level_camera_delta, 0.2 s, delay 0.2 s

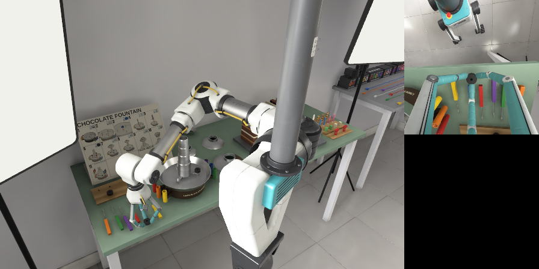R -209 872 775, 7 99 10, -100 7 4, 22, tips 0 -17 199, 15 9 199, -14 9 199. Base. Camera 907, 0 52 85, 100 -1 0

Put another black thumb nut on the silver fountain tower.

R477451578499541503486t500510497i488493496m512492496 B500500500
